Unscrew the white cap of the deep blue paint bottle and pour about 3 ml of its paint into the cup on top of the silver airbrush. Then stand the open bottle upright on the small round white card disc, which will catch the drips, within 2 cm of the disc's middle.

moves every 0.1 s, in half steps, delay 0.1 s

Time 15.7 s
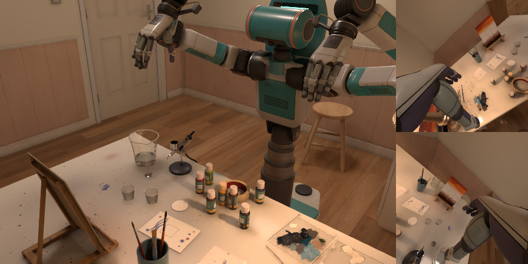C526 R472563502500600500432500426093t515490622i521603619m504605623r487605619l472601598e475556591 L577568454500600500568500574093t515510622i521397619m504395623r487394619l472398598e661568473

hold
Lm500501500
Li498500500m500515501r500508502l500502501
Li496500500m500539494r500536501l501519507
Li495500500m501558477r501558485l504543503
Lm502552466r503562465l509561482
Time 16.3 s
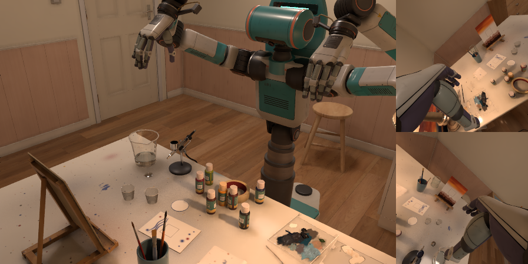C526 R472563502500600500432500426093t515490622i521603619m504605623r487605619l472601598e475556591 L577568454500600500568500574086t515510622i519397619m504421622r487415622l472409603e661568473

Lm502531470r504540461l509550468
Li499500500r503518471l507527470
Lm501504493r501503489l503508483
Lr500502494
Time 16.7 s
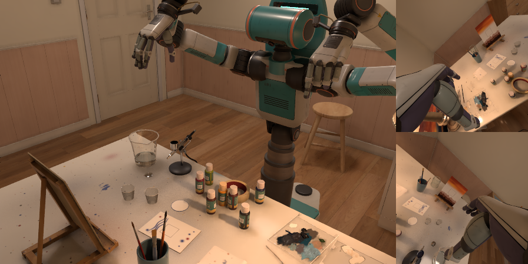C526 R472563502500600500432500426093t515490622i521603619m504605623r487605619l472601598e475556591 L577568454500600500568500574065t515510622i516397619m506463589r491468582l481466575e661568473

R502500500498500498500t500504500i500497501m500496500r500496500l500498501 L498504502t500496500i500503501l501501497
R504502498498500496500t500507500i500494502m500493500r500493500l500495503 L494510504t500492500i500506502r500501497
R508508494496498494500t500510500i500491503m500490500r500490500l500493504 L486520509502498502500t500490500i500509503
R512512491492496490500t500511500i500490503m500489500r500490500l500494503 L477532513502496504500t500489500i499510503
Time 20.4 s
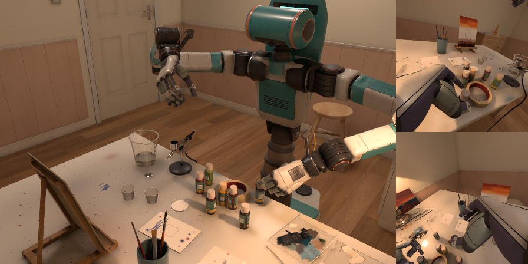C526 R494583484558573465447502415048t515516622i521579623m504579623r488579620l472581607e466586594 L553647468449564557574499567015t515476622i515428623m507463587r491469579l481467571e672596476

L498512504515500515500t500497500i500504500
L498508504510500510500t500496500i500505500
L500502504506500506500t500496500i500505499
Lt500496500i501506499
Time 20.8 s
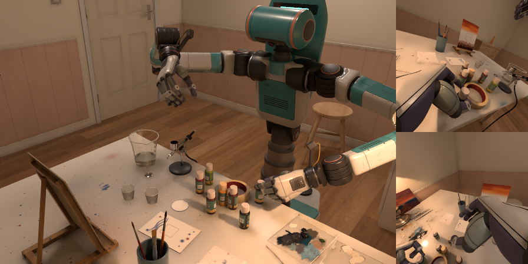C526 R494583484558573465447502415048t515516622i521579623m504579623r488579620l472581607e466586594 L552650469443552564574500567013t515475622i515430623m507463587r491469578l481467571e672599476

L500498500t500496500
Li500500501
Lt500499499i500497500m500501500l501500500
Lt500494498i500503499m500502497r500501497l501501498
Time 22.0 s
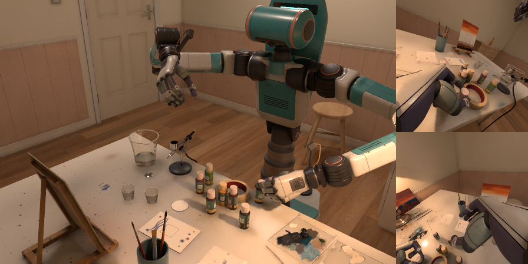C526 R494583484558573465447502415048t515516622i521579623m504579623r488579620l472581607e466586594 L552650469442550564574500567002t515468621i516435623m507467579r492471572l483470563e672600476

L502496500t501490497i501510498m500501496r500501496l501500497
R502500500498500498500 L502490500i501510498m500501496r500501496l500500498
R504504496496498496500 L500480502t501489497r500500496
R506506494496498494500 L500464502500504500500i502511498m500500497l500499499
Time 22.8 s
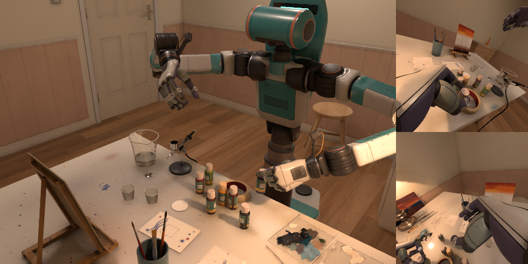C526 R496585482564567463448502414048t515516622i521579623m504579623r488579620l472581607e466590594 L552638469446550567578500563001t515469622i516436623m507468571r492472565l483469557e673597477

R515516487489496481500 L470414495500522500500t502484494i501513497
R515516485489496481500 L456418492500524500500e446484465
R515516487489496481500 L446420492500526500500
R517516487487496481500 L440422489500528500500i502513497
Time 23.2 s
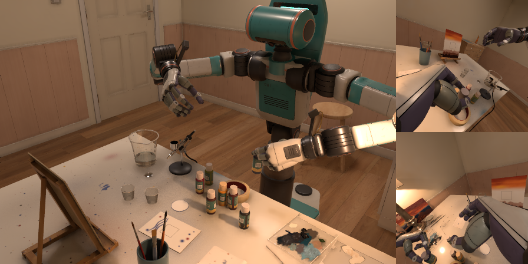C526 R499588479574555460451502413048t515516622i521579623m504579623r488579620l472581607e467598594 L546619468458550576587500549001t515468622i515436622m507467570r492471564l483469557e665594471

R517516487489496481500 L436428489500528500500
R515514487491496484500 L434426491500526502500
R513512489491496486500 L436428493500524502500
R510510492493498488500 L444436493500522500500
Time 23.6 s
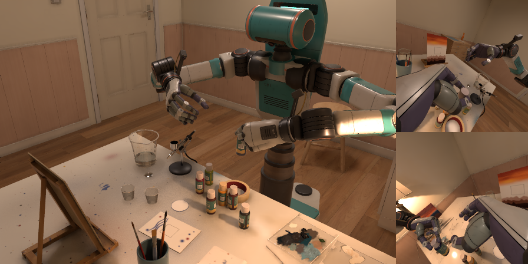C526 R503591476581542458454501411048t515516622i521579623m504579623r488579620l472581607e468606593 L534604467473550582595500531001t515468622i515435623m507467570r492471564l483469557e643591463

R508508494494498490500 L456448494500518500500
R508504496496498494500 L470464497500512500500e438496495
R506502496496498496500 L484480499500508500500e462500498
L494492500
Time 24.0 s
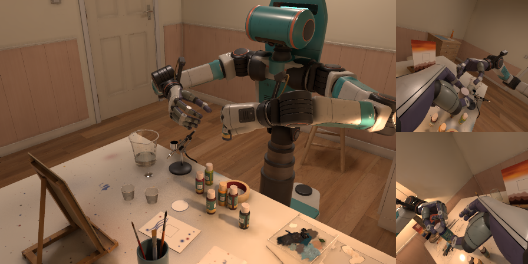C526 R505593474585532458456500410048t515516622i521579623m504579623r488579620l472581607e469610592 L523591465487550585599500515001t515468622i515435623m507467570r492471564l483469557e625588461

hold
hold
hold
hold
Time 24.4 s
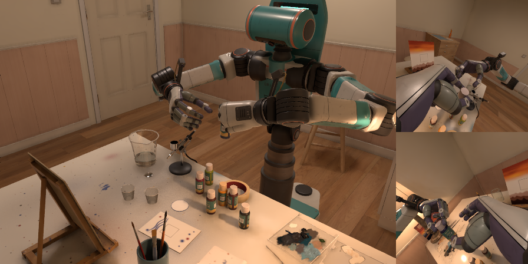C526 R506593473585531458456500410048t515516622i521579623m504579623r488579620l472581607e470611591 L522590465488550586599500514001t515468622i515435623m507467570r492471564l483469557e623588461

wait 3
R508500498t500501500i500501500m500499500r500499500l500499500
R516504495500500502500t500502500i500502500
R529508487t501509499i500498500m500497500
R539512482500502504500t500502500i500499500r500498500l500499500
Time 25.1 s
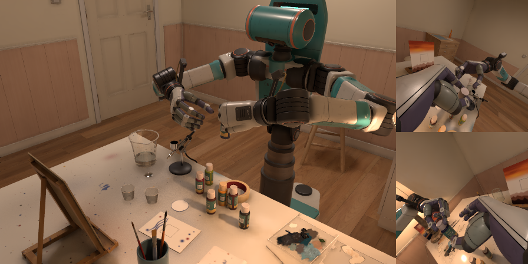C526 R507593473585531458456499410047t515517622i521580623m504579623r488579620l472580607e470611591 L522590465488550586599500514001t515468622i515435623m507467570r492471564l483469557e623588461

R547516480t500503500m500495500r500495500l500496501e505494480
R549516480500500504500i500499500e507496478
R539514482e507502478
R529510485t500502500i500497500m500498500r500497500l500497500e507502482
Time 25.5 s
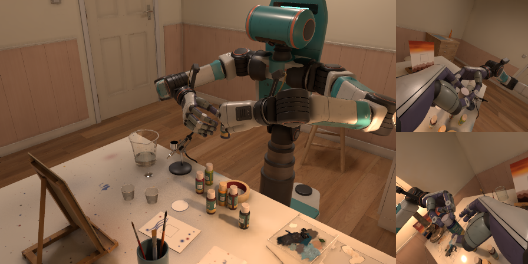C526 R517597468584534458456498410040t515521622i521578623m504574623r488575620l472577607e471611586 L522590465488550586599500514001t515468622i515435623m507467570r492471564l483469557e623587461

R518506491t500506500i500494500m500495500r500495500l500495500e505502488
R512502497t500509500i500492500m500495500r500494500l500494500e502502494
R506502498t500504500i500492500m500495500r500494500l500493500e500502498
Rt500504500i500492500m500495500r500495500l500494500
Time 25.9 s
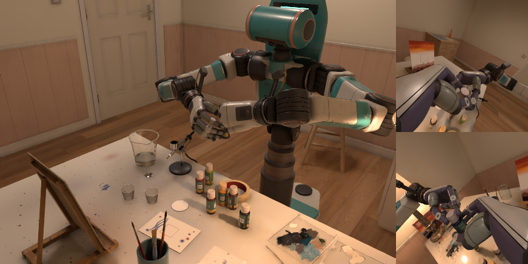C526 R521599466584534458456498410030t515526622i521573623m504570623r488570620l472572607e472611583 L522590465488550586599500514001t515468622i515435623m507467570r492471564l483469557e623588460

Rt500505498i500495499m500498499r500495500l500495500
Rt501518494i500490498m500496498
Rt503529488i499485496m500493497 Lt502481493i503517496
Rt503531486i499483495m500492497r500493498 Lt504472487i505528491m500500501l501500501
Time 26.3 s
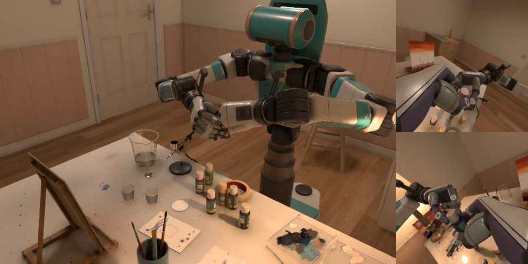C526 R521599466584534458456498410024t515528622i521567623m504568623r488565620l472566607e472611583 L522590465488550586599500514001t515467622i515435623m507467570r492471564l483469557e623588460

Rt504532486i499482495m500490497l500499500 Lt504469484i506532488
Rt503531486l500498500 Lt504468484i506533487
Ri500483495 Li506533487m500500499
hold
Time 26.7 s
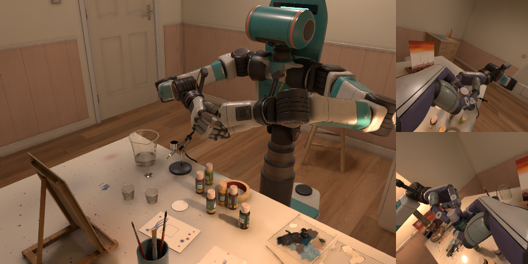C526 R522599466584534458456498410022t516529622i520565623m504566622r487564620l472565607e472611583 L522590465488550586599500514000t516466621i515435623m507467571r492471564l483469557e623588460

Lt504468483
R500498502500504500500 L502498500500494500500
R502498502498510500500 L502498500500488500500
R504498504498516500500 L504498500500484502500
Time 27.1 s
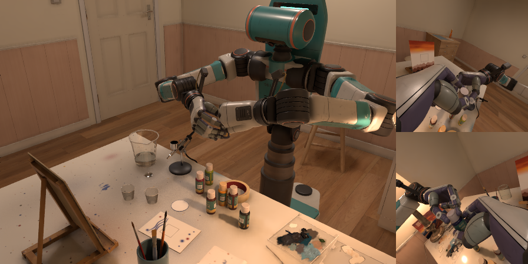C526 R521599466584534457455498411021t516529622i521565623m503566622r487564620l472563607e472611583 L522590465487550586599500515000t515466621i516436623m507467570r492471564l483469557e624588460

R502500504500520500500 L504500500500480502500
R502500504500522500500 L504500500502476500500
R504498504498524498500 L504498500502476500500
R504498502498524498500 L502498500500476500500t506471485i505534487
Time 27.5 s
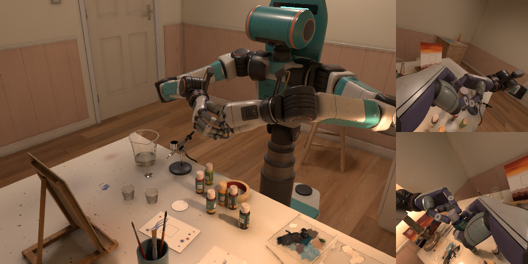C526 R521599466577534446443497418022t516530622i521566623m503567623r487564620l472563607e472613585 L522590465475549583596500529000t514465621i516434623m507467570r492471564l483469557e632588461

R504498502500522500500 L502498500500476500500t507473487i505531489
R504498502500522500500 L504498500500474502500t507481492i503523493l501500500
R504498504498524500500 L504500502500476502500t507484494i502519495r500500498e534486508
R504498504498520500500 L502500502500480500500t506482493i503522494
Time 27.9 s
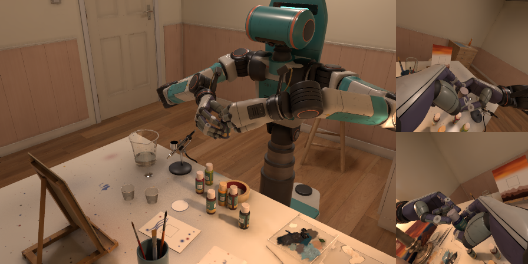C526 R522599466567534433430497428022t515530621i521567623m503567623r487565620l472563607e474618583 L522589465460549578589499546000t513465621i515434623m507467570r492471564l483469556e639587462

R502498502500514500500t502529487i499481495r501492498 L502498502500486500500t505478491i503526492l500500501
L502500500500492500500t502485495i502517496
hold
Rt500531486m501491497
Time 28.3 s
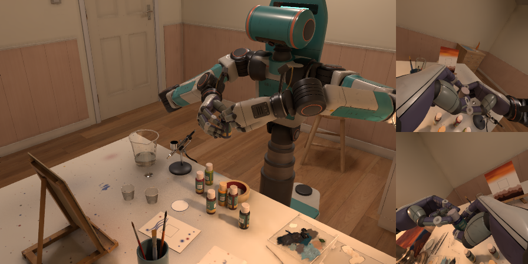C526 R522599466559533427423497436021t517530622i520566623m503566623r487563620l472563607e476621581 L522590465452549573583499555000t516466621i515434623m507467570r492471564l483469556e644585463

hold
R502498500498502500500
R502498502498508500500e502502496 L502500500500492500500
R502498502500514500500 L502500502500484500500
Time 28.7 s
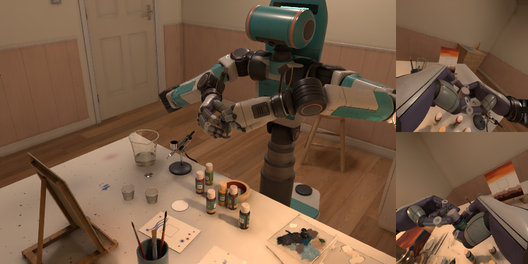C526 R522599466559533426423496437021t516530622i520566623m504566623r487563620l472563607e477621581 L522590465452549573583499555001t516466622i515434623m507467570r492471564l483469556e644585463

R504498504500522500500 L504500502500476500500
R504498504498530500500 L504500502500468500500
R506498502498534500500 L506500504502466500500
R506498502498534500500 L506500504502466500500
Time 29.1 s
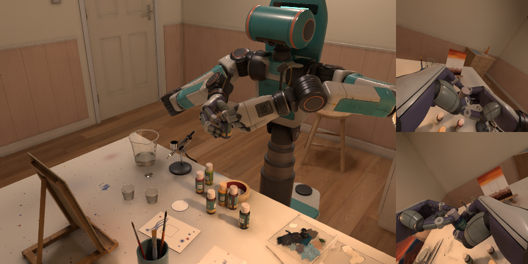C526 R522599466546533417413496450022t516530622i520566623m504566623r487563620l472563607e480624577 L522590465440549563572499569001t517467622i515435623m507467570r492471564l483469556e649582465

R506498502498534500500e528504459 L504500502502466498500
R504498504500534500500 L504500504502466498500
R506496502500534500500t499531486 L504498504500464500500t500484494
R506498502498532500500 L502500502500464500500t501482493i503517496e498490500
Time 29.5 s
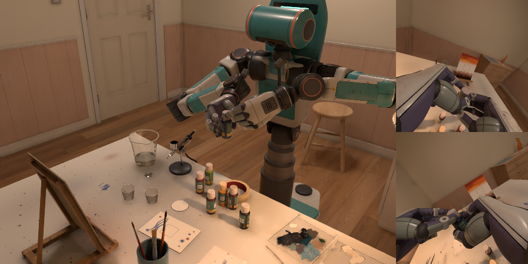C526 R522599466523532408403496475022t516529622i520566623m504566623r487563620l472563607e486626568 L523590465426549546552498585001t517467622i515435623m507467570r492471564l483469556e653577467

R504498502498526500500 L502498502502472500500t501479491i503521494
R502496502498518500500 L500498502502480500500t502475489i504524493
R502498502500510500500 L500500498500488500500t502472487i504527491
Lt503470485i505530490
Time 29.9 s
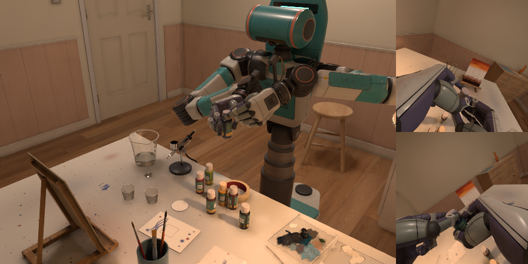C526 R522599466504531405400496494022t515529622i520566623m504566623r487564620l472563607e493626560 L523590465418548530533498594001t516467622i515436623m507467570r492471564l483469556e652576467

Lt503467482i503532487
Lt502466482
R502500502t500524491i500487497m500493498r501494498 Lt502473488i501524492
Rt500509497i500496499m500498499r500498499 Lt502491497i503510498r500500499
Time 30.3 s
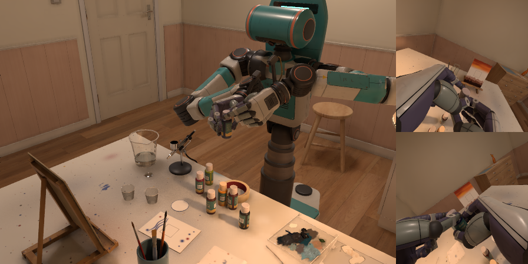C526 R522599466502532405400496496022t515529622i520566623m504566623r487564620l472563607e493625559 L523590465417548528531498595001t516468622i516437622m507467570r492471564l483469556e651576467

Rt500501500i500499500m500499500r500499500 Lt501501500i503501500r500501500l499500500
Rt500501500i500499500m500499500r500500501 Li501500500r499500500l500500499
Rt500504500i501499500m500499500r501498500l500502500 L500498500t500501500i501500500r500499500l501500500
Rt500511497i501495499m500498499r501497499l501500500 Li501499500r500499500l501500500
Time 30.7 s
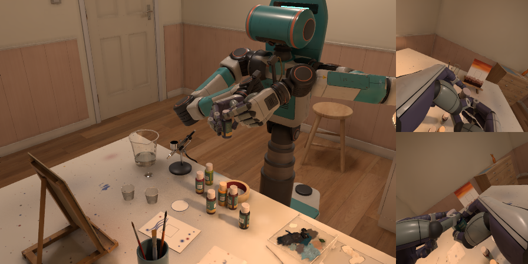C526 R522599466503531405400496496025t516527622i520567623m504567623r487564620l472563607e493625559 L523590465417548528531498595004t517471622i520436623m507467570r492472564l482469556e651576467

Rt500517495i501492498m501496498r501496499 Lt500502499i500497500
Rt500518494i500491498m501495498r500496499l500499500 Lt499503499i499495500m500500505r500500503l500500502
Lt499504499i497496500m500498509r500501506l500500509
R500500504502492502500t500521492i499490498m500495498r500495498 L500498504500500492500t498506499i497494500r499499510l500500506
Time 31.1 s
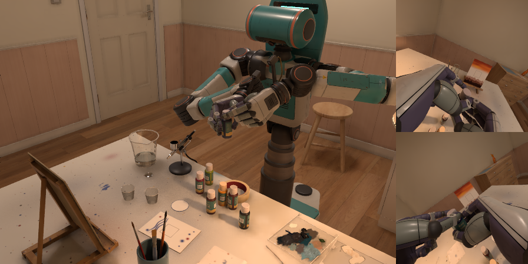C526 R522599466503532405400496496023t516529622i521566623m504567623r487564620l473563607e493625559 L523590465417548528531498595008t517473622i521433623m507467570r493471565l483469556e651576467

R500502508506484502500t501522492 L500496506499502484500t498505500i496495500m499497509l500499509
R497502512510478502500e469492529 L500494510497502474500t499502500m499498508r499498505
R497502512512470505500r501496499e460488538 L499492512498502466500i498499500r499498504l499499507
R495500514514468505500e462488542 L499492514498504462500i499500500m500499505l500499502
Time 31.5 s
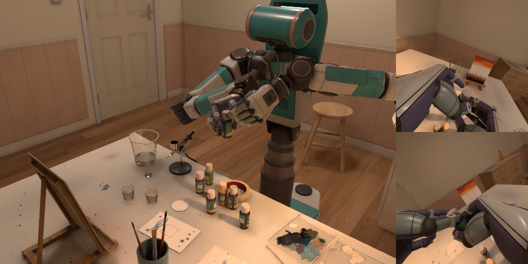C526 R522600467512536407401495485022t517529622i520566623m504566622r487563620l472563607e489625563 L523590466424558528531495595018t515479621i516427623m506465582r492470575l483469566e649572467

R495500514514468503500t499521493r501497499e466486540 L499494514498504462500m500499502r500499502l500499502
R499502512514466501500e468484539 L499494512498504464500m500499502r500500501l500499502
R497504512516466501500t499520493m500495499 L500494510498506464500
R495502514516468501500t499519493i500491498m500496499 L498494510498508464500
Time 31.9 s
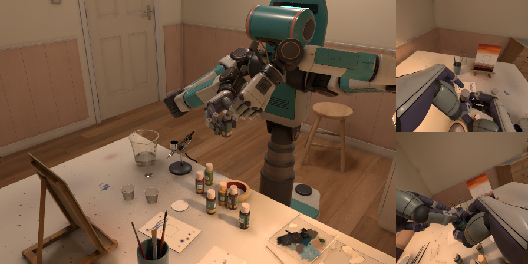C526 R523601470534546418408496460022t517529622i520566623m504566622r488563620l472563607e481622572 L524589469444577529532487594017t515478621i516427623m506464586r491468578l482468569e640562467

R497502514516468499500t499518494r500497499 L497494512498508464500
R499502512516468497500t499516494i500492498 L500496510498508464500
R498502510516468497500i500493499 L500496510498508466500e451464514
R498500508514468497500t499515495m501497499 L500496508497508472500
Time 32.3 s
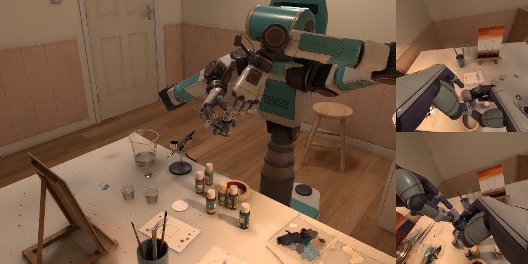C526 R523602473551554433419502441022t516529623i520566623m504567623r487564620l472563607e476618579 L524589471466589530533481593018t515478621i516427623m506463587r491469579l482467570e629555469

R498500506510470494500t499516494m501496499 L500496504497508482500
R500500502508470492500i500491498e494488510 L500498502496522496500
R500500498506468490500t499515495i500492498m500496499r500497499 L500500502494540510500
R500500498504468490500m500497499 L502500500491562520500
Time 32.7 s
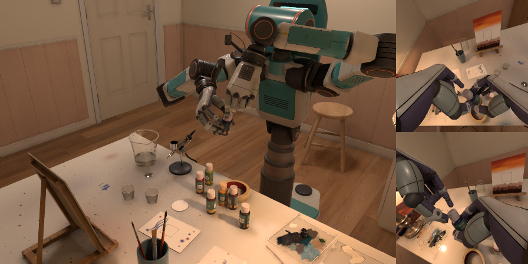C526 R523602476569557455439512422023t516529622i520567623m504567623r487564620l472563607e474615581 L525588472486594530539477589018t515478621i516427623m506463587r491469579l482467570e623551470

R500502498504470490500t499516495 L502500500489580526500
R498500496504470490500t500518494i500492499m500496499r501497499 L500500500487586529500e543558482
R500500498504468490500t500520493i500491498 L500500500487588529500
R500500498504468490500m500495499 L502498500487588529500
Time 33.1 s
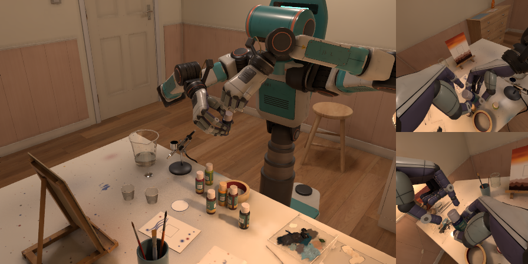C526 R523602475582552475460519410022t516529622i520566623m504567623r487564620l472563607e475615579 L525589472486594530584495555018t515478621i516427623m506463587r491469579l482467570e632563466

R500500496504470490500t500518494 L502500498487588529500
R500500496504470490500t500517494i500492498m500496498r500497499 L500500498487588527500
R500500498504468490500 L500500500487588527500e453540488
R500500498504468490500i500493499m500496499 L500500502487588529500
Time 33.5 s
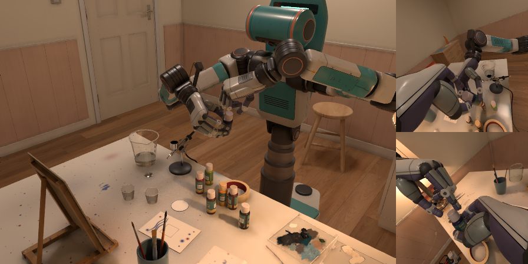C526 R523602476589546497484525404022t516529622i520566623m504566623r487564620l472563607e478615573 L525588472486594530598517490018t515478621i516427623m506463587r491469579l482467570e631575462

R502500498504470490500t500520493i500491499 L500498502487588529500
R502500496504470490500t501522492i500490498m500495499 L500500502487590529500e416514502
R500500498504470492500t500521492 L500500502487586527500
R500498498504476494500t500517494i500491498m500496498 L500498502487570521500
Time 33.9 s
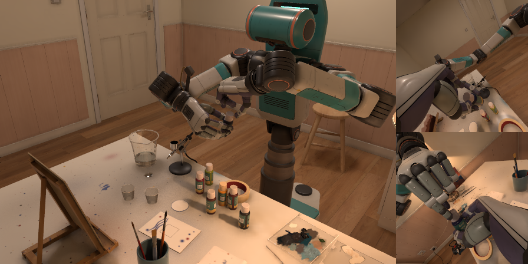C526 R523602476590538521510528405022t516529622i521567623m504567623r487564619l472563607e484613564 L525588472485594531563533430018t515478621i516427623m506463587r491469579l482467570e615581461

R502498498502484494500t500515495i500493498r501498499 L500500502491550516500
R502498500502492498500t500514496m501497499 L500500500496526508500
Rt500515495
R500498502500500500500t500519494i500491499m500495499
